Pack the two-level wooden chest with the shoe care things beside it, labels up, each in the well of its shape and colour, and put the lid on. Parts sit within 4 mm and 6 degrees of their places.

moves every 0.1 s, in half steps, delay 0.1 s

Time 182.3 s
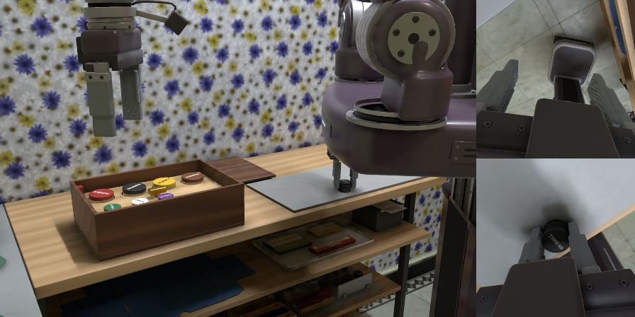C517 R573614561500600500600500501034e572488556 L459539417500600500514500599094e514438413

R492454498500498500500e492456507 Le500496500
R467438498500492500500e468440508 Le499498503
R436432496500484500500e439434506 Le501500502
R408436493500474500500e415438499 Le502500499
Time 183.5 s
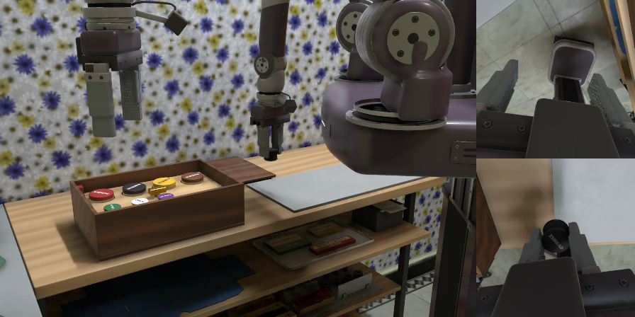C517 R515587547500600501569499572034e529463535 L459539417500600500514500599094e514438413

R394476430498440501500e449492439
R399478423496442502500
R402480417496444502500
R407488409498448501500
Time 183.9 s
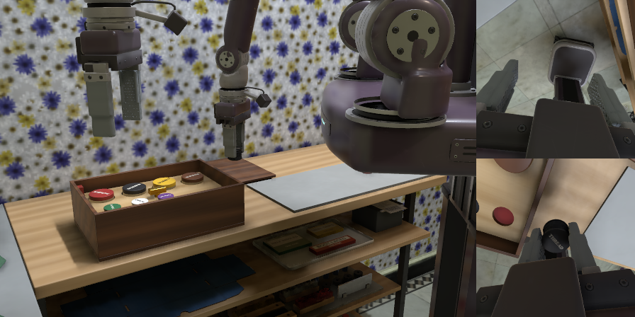C517 R492583531500600501533499594034e518461521 L458539417500600500514500599094e513438413

R413496406498454501500
R421514409496462502500
R433528416496468502500
R457540442499480503500
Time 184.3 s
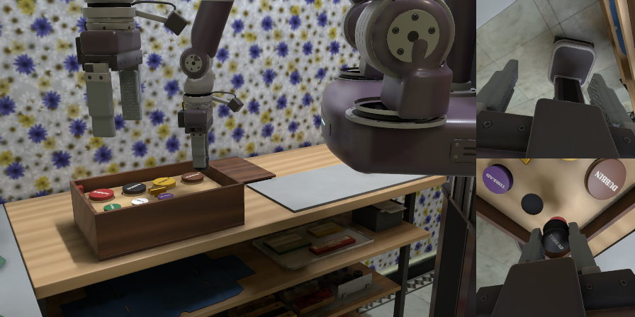C517 R475585512500600501504499600034e509467508 L458539417500600500514500599094e514438413

R479542470499490503500
R494528489
hold
hold
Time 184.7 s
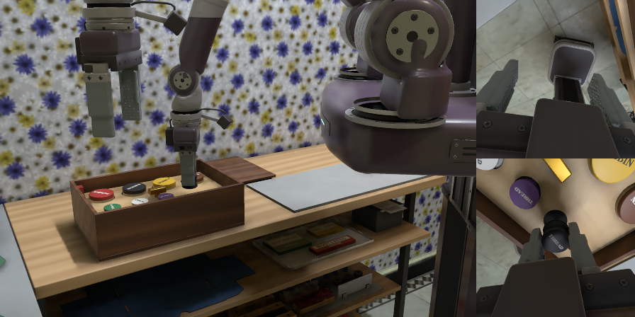C517 R472592508499600501499499600034e505473506 L459539417500600500514500599094e514438413

hold
R504512498
R504524498
R502530499
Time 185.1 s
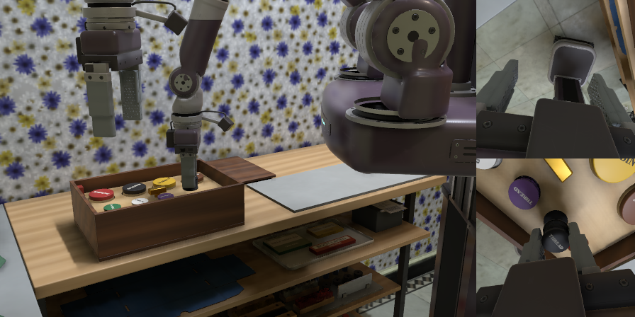C517 R472594508499600501500499600034e504475506 L459539417500600500514500599094e514438413

R503530501500500500500
R503524501
R503516501
R502508499
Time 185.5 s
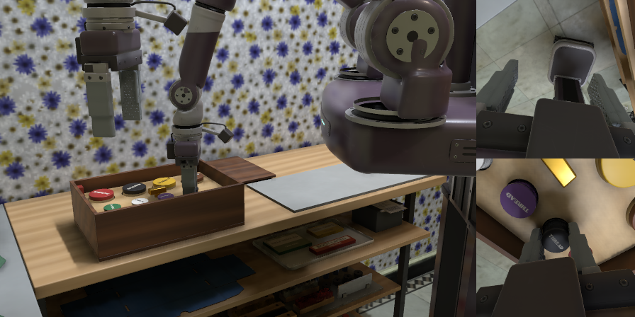C517 R472600508500600501500499600034e502480506 L459539417500600500514500599094e514438413

R502504499
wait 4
R503500501
hold
hold
R503500501500500500510
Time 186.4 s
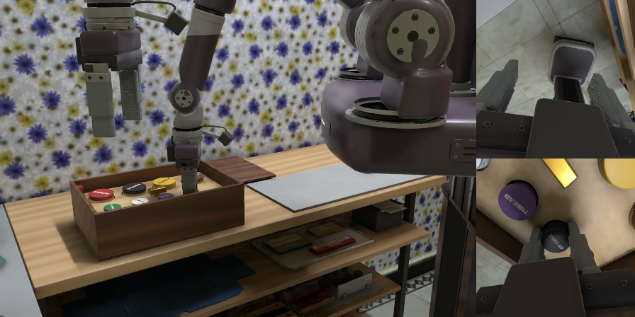C517 R472601508499600500500500600034e502480506 L459539417500600500514500599094e514438413

R503500501500500500509
hold
R501498502
R503484501
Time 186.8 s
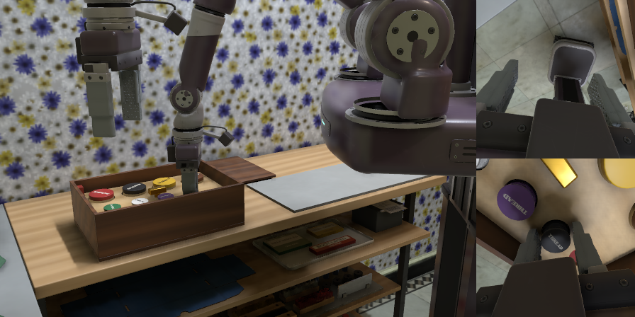C517 R472601508500600500500500600043e502480506 L459539417500600500514500599094e514438413

R504462503
R518448513500504500500
R543444529500512500500
R569450547500520500500
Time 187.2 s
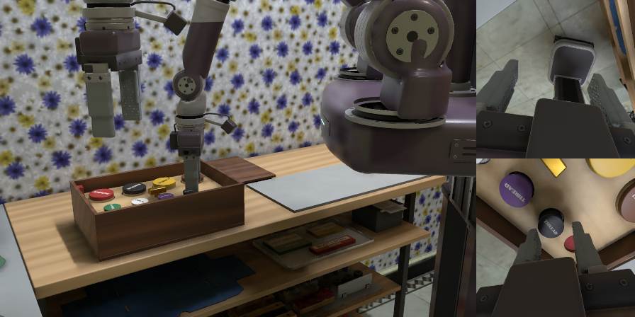C517 R476591511499600500504500600043e507471508 L458539417500600500514500599094e514438413

R588464561499528498500
R597478570499534498500
R602490574501538497500
R604496573501542497509
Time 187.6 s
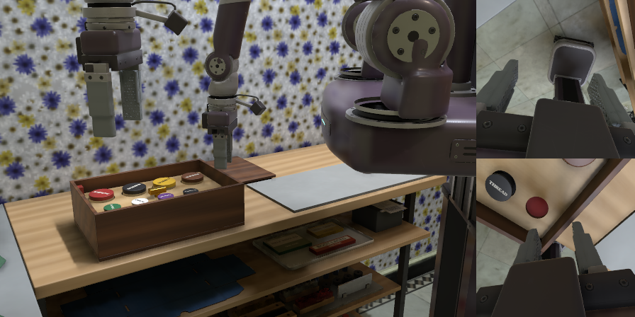C517 R496586526499600500527500596043e518462519 L459539417500600500514500599094e513438413

R605498571502544499500
R605500571502546499500
R605502571501548497500
R604502573501550497500e573502558 Le502500499
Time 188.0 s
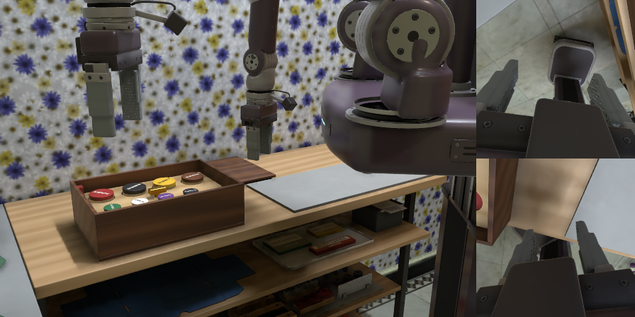C517 R518586542499600500558500581052e530460533 L459539417500600500514500599094e513438413

R604502573500550500500e579502553
R603502572500550500500e582506553
R603502572502550499500e579506553
R606504572501550497500e574508553
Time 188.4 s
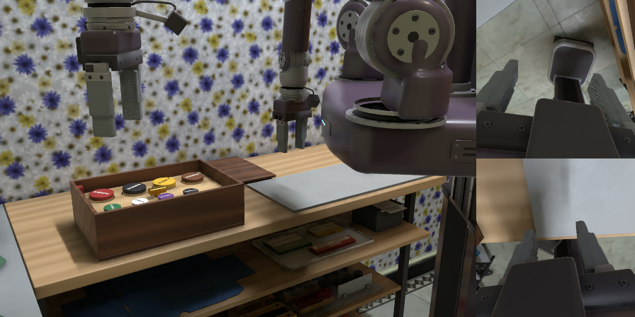C517 R540586558499600500584501554052e547461544 L459539417500600500514500599094e513438413

R606504572501550497500e577510549
R606504572501550497500e577512538 Le500498500
R606502572501548497500
R606504572501546497500
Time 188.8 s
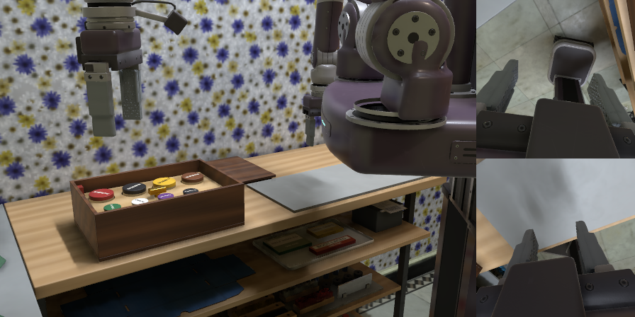C517 R562587574498600499598502520052e564463553 L459539417500600500514500599094e513438413

R604508573501544497500
R603512572501540497500
R603520572503538496500
R596532568503532496500
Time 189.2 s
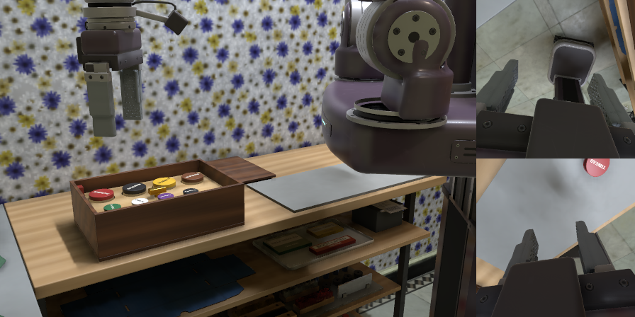C517 R584590590499600500599501490052e579470560 L459539417500600500514500599094e513438413

R585546560501526497500
R564552542501520497500
R538552523
R516538509504504498500
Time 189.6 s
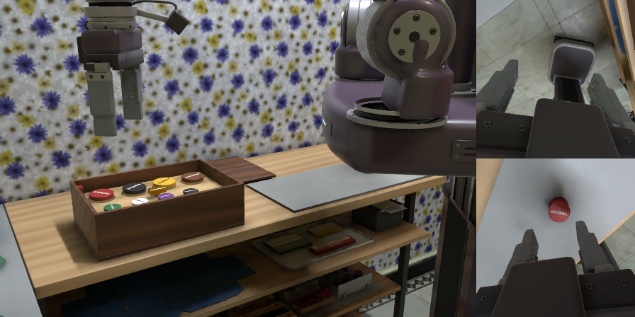C517 R598602600499600499597501475052e588483567 L459539417500600500514500599094e513438413

R505516502
hold
hold
hold
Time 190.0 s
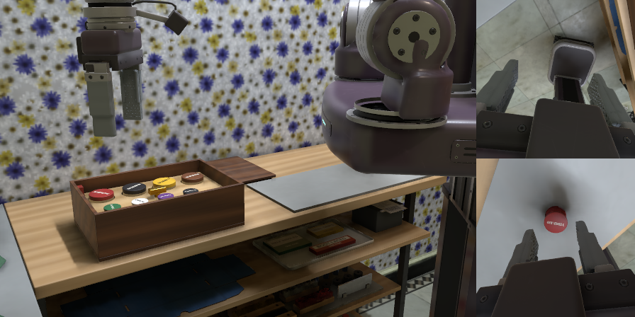C517 R599603600500600500597500475052e588485567 L459539417500600500514500599094e513438413

hold
hold
R499498498
hold
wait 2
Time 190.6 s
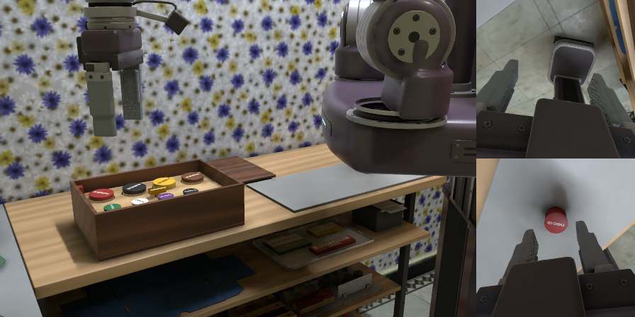C517 R598603600500600501597500475052e588485567 L459539417500600500514500599094e513438413

R502520499
R502542499
R501546497
R501538497500500500500
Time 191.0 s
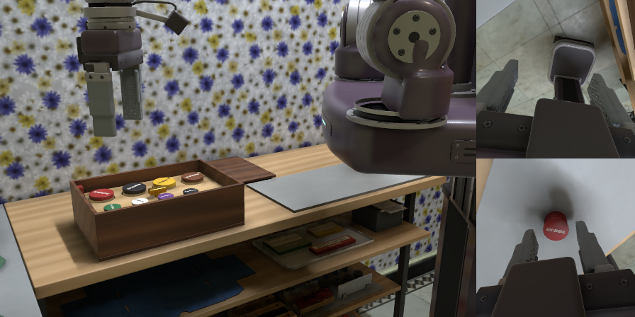C517 R599610600500600500597500475052e589491569 L459539417500600500514500599094e513438413

R501526497
R501514497
hold
hold
